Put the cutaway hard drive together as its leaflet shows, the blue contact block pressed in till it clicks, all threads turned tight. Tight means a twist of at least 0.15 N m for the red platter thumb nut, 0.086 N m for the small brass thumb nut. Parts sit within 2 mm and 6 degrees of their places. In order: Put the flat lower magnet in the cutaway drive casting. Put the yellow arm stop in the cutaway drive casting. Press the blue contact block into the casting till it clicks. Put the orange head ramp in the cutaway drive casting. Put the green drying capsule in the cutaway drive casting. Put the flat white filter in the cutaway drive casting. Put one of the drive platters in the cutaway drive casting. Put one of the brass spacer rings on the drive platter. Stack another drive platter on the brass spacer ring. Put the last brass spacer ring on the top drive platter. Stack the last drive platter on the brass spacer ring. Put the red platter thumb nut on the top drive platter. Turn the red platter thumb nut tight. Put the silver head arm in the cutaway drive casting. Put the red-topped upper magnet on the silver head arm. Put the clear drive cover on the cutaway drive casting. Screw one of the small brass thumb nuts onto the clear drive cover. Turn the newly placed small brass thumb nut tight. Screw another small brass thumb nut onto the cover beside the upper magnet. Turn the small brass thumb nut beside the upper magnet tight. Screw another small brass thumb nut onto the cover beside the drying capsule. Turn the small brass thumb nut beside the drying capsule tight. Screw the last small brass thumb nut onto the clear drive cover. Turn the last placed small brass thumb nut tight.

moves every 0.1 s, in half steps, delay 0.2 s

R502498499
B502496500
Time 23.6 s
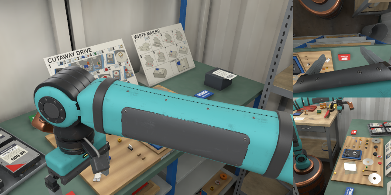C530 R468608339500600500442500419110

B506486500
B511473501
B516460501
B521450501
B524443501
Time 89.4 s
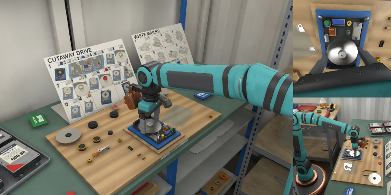C530 R505650452500600500449500414094

R502500499500500500510
R502500499500500500504
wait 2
R501488497
R499470498
R484454493
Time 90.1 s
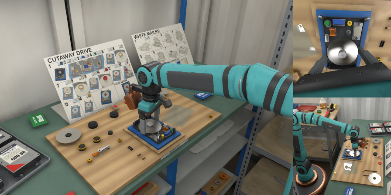C530 R505650452500600500449500414098

R458446485
R427454476500500500494
R404470469
R391486463
R386494461
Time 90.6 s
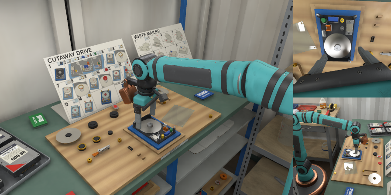C530 R496641449500600500449500414098

R386494461
R386494461498500501494
R387498463
R388504465501500502494
R404518469
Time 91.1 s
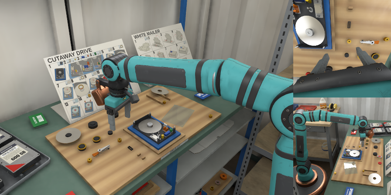C530 R468639440500600500449500414086

R429538475501500502494
R460546484498500501500
R482542494498500501494
R496526498
R502512499501500502494
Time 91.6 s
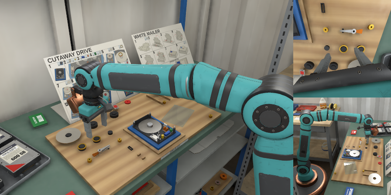C530 R453646435500600500449500414068

hold
R502498499500500500494
hold
R500498500500500500494
R503498501
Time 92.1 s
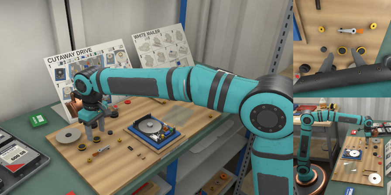C530 R453649435500600500449500414056

R503498501500500500494
hold
R502498499500500500497
R501506497
R502516496
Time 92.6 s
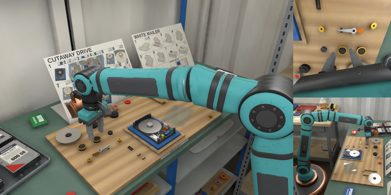C530 R453649436500600500449500414041

R501520497
R502516499
R502510499
R503506501
hold
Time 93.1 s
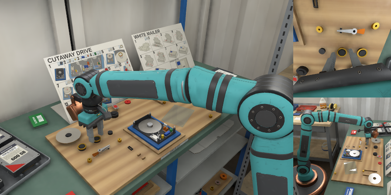C530 R453653435500600500449500414041

hold
R502498499500500500494
hold
R502498499500500500494
hold
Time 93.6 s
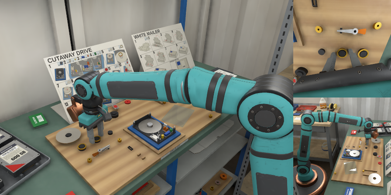C530 R453653435500600500449500414035

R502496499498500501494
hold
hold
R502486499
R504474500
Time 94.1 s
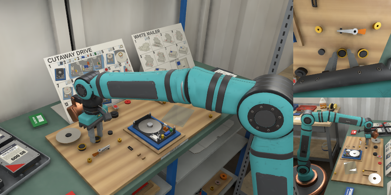C530 R453653435500600500449500414031

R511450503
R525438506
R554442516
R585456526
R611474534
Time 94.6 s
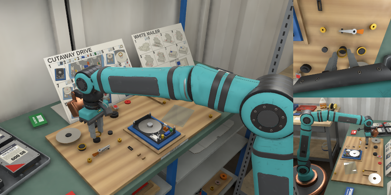C530 R455645436500600499449499414031

R620484537
R623490538502500499500
R621492539
R620492537
R619496536
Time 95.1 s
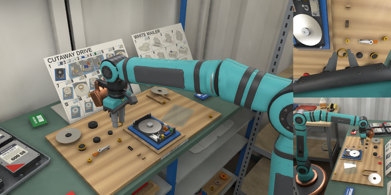C530 R480640444499600499449499414031

R607506531
R590518525
R554526516
R526528508
R505518501
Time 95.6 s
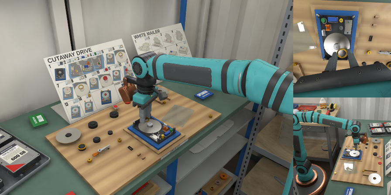C530 R503642451499600500449499414031

hold
R501500497
hold
hold
hold
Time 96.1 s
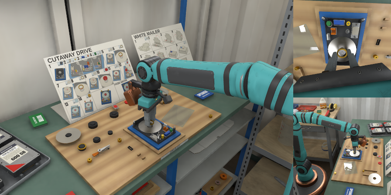C530 R505645452500600500449500414031

hold
R502500499
R502504499
R502506499
hold
R501504497
R501506497
R501510497
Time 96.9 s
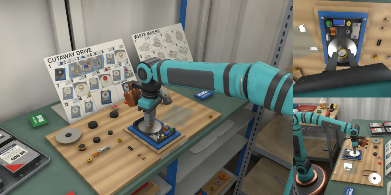C530 R505647452500600500449500414031

R502512499
R502510499
R502506499
hold
hold
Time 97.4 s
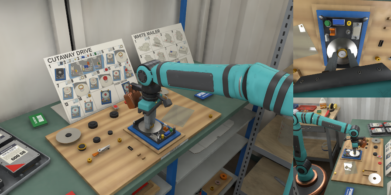C530 R505649452500600500449500414031

R501500497500500500510
R501500497500500500505
hold
hold
R502496499
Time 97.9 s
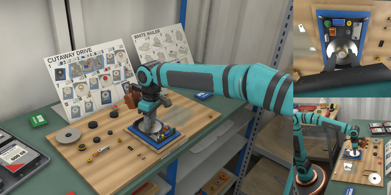C530 R505649452500600500449500414036

R499480498
R493462497500504500500
R465448493500514500500
R434450488500526500540
R402466484500536500540
R387484482500542500540
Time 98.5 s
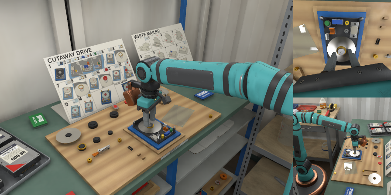C530 R501643451500600500445500417036

R380494481500546500540
R378496479500546500527
R376494480500546503500
R377494480500546503500
R377494480499546502500
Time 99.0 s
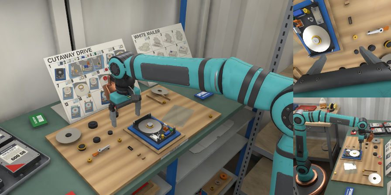C530 R476640447501600500420501440105

R378496479500546500500
R378496480500546500500
R378498480499546502500
R380500482499546502500
R383508481500544502500
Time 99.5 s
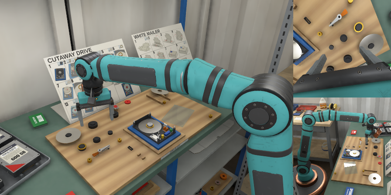C530 R448639443501600500404501472105

R403524483500536500500
R431540487500526500500
R464544493500514502500
R488534498500506502500
R502518500
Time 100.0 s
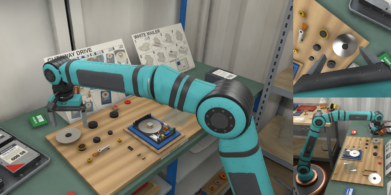C530 R425645440501600500400501501105

R504508500
R502502500
hold
hold
hold
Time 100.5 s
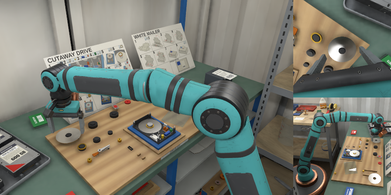C530 R425649439500600500400500502105

hold
R502496502
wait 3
R502508498
R502516496
R502520496
R502516498
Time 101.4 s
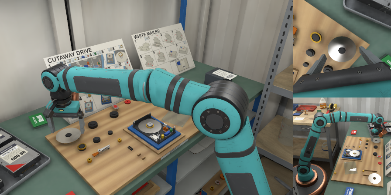C530 R425650439500600500400500502105

R502510500
R502506500
hold
hold
hold
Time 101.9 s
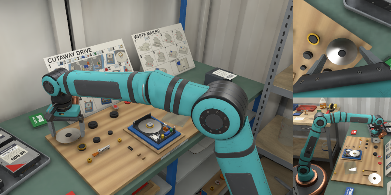C530 R425653439500600500400500502105

R502496500500500500494
hold
R502498500500500500494
R502498500500500500494
R502498500500500500494
hold
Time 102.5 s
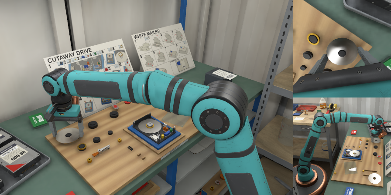C530 R425653439500600500400500502095

R502492500500500500494
R502480500
R510462500
R522442502500496502500
R550438507500490502500
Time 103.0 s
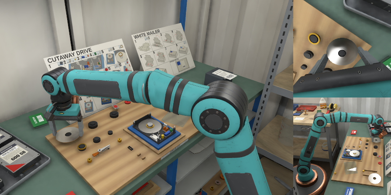C530 R425650439500600500400500502094

R584450513500484500500
R612470518500480500500
R626486518500478500500
R629490520500476500500
R629492519500476498500
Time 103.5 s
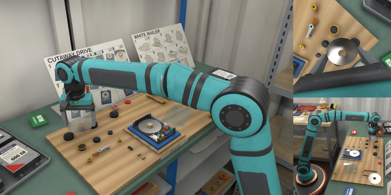C530 R443641442499600500401499490094

R629492520500476498500
R629492519500476498500
R629492519502476500500
R629492519502476500500
R630494518500476500500
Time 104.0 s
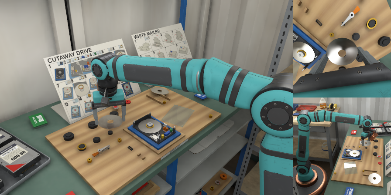C530 R471640447500600500404500471094

R629494518501476498500
R621500518501478498500
R610510516501480498500
R582520510501486498500
R546528506501492498500
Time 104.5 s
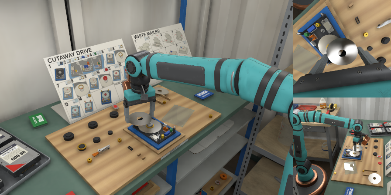C530 R499640451499600500411499455094

R515524501
R503514499
R501504498
hold
hold
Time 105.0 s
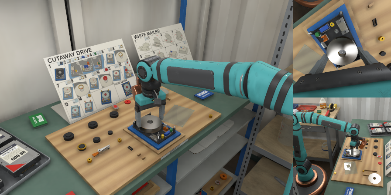C530 R505645452500600500413500452094

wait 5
R500498496
hold
hold
hold
R500500500
R500504500
R500506500
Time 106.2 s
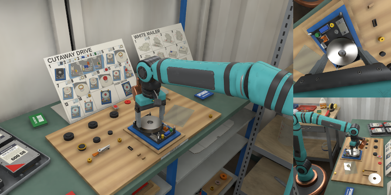C530 R505645452500600500412500452094

R501504498
R501504498
R501504498
R501508498
R501510498
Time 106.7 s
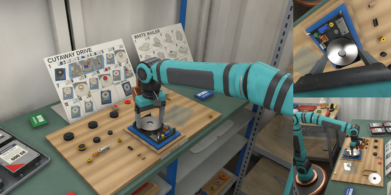C530 R505647452500600500412500452094

R501510498
R501506498
hold
hold
R501498498500500500510
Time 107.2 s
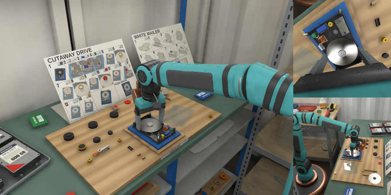C530 R505649452500600500412500452094

R501498498500500500504
hold
hold
R501496498
R499480497
R494462494
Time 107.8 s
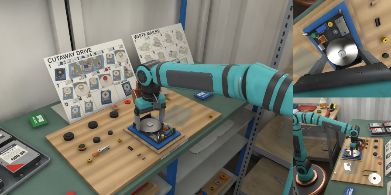C530 R505649452500600500412500452098

R468450483
R438454471500500500494
R408470459
R395486454500500500494
R390496451
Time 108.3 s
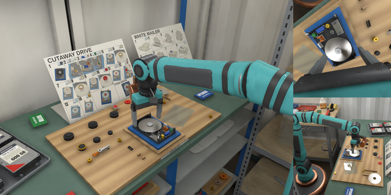C530 R498641449500600500413500452092

R389498448499500502494
R388498450
R389498448499500502494
R388498450
R388498450499500502494
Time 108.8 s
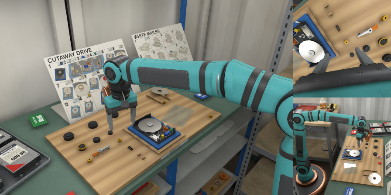C530 R473640438501600500413501452074

R388502450
R394508453499500502494
R412522461
R436536472499500502494
R466540483
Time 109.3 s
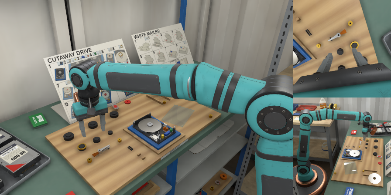C530 R448641427500600500413500452062

R488532493499500502494
R501518498
R503508499500500500494
hold
R502500501500500500497
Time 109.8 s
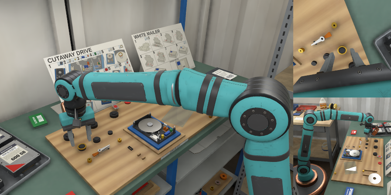C530 R441649424500600500413500451044

R502498501
hold
hold
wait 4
R503508499
R503516499
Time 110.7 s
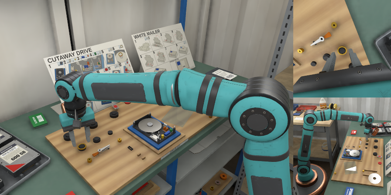C530 R441649424500600500413500451041

R503520499
R503516499
R503510499
hold
hold
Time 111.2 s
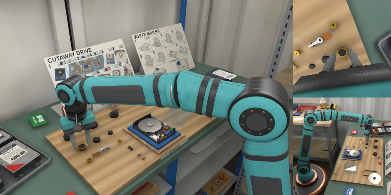C530 R441653424500600500413500451041

hold
R503498499502500501494
hold
R501498498500500500494
hold
R500498500500500500494
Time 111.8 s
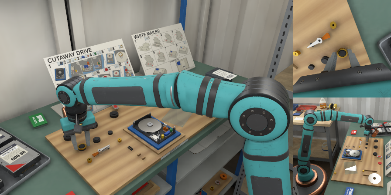C530 R441653424500600500413500451031

hold
R503492499
R503480499
R508462502
R517442507
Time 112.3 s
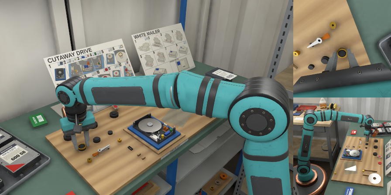C530 R441652424500600500413500452031

R542438519
R574450532
R604470544
R617484548
R621492550
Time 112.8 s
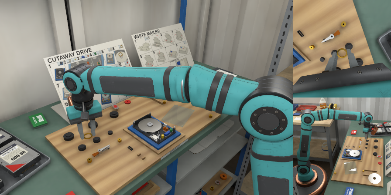C530 R452642429500600500413500452031

R620494552
R620496552
R621494550
R619496549
R619496550
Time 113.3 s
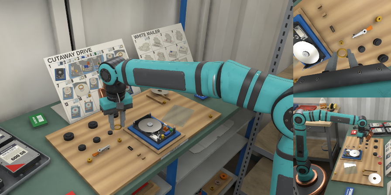C530 R479641440499600500413499451031

R614500549
R606506544
R579514534
R547522519
R518522508
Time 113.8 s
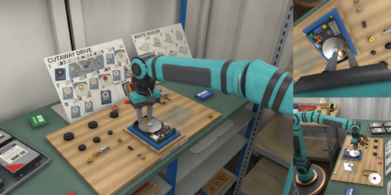C530 R503642451499600500413499452031

R504514500
hold
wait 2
R501498498
hold
hold
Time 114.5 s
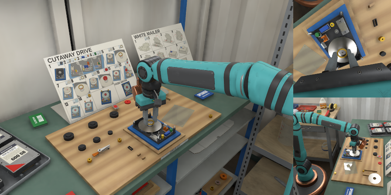C530 R505645452500600500413500451031

hold
hold
R499498497
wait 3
R501500498
R501502498
R501504498
R501504498
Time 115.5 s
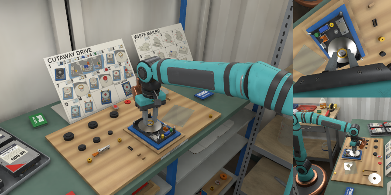C530 R505646452500600500413500451031

R501504498
R501504498
R501504498
R501504498
R501504498
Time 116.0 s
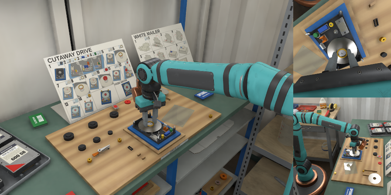C530 R505647452500600500413500451031

hold
hold
hold
hold
R502498496500500500510
R501500498500500500505
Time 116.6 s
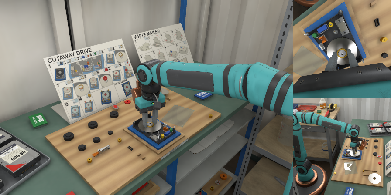C530 R505648452500600500413500451031

R501496498
R503478504500496500500
R504458514499490502500
R511452543498472503500
R515462574498454503540
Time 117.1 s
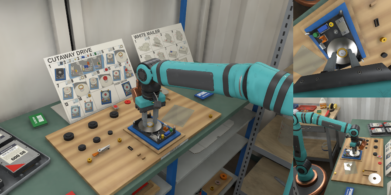C530 R505645452500600500414500449036

R519480596498440503540
R520492603499436504540
R521496601499434507535
R521498601499434508500
R520498601500434507500
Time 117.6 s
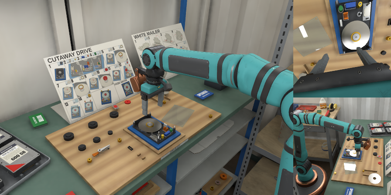C530 R508640472497600497443496418105

R520498601501434506500
R519498601502436506500
R521498600502436508500
R520498600502436508500
R520498601503434510500
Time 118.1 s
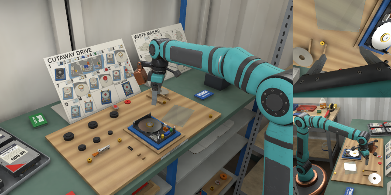C530 R513640495493600495491494401105

R519498600504434510500
R521498601505434509500
R521498601504436509500
R518504599503436509500
R518518591505442509500
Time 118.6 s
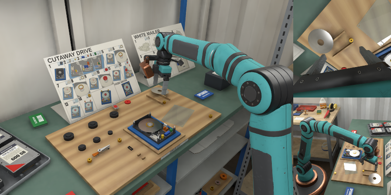C530 R517640519489599492541497409105

R515532578505448507500
R510538549504468505500
R503536521
R501524501
hold
